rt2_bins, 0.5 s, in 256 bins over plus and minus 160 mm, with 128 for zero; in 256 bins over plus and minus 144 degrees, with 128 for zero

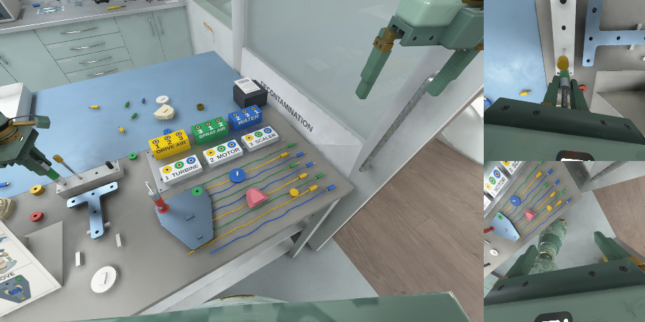R 387 -276 406, 0 0 -100, 0 -100 0, 110. L 491 530 126, 0 0 -100, -98 -18 0, 21. Base. Head -4 51. Camera 107 -4 592, 62 -4 -78, -6 -100 0

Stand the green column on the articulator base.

0 128 128 128 128 128 128 0 128 123 225 128 128 136 229 128 128 128 128 128
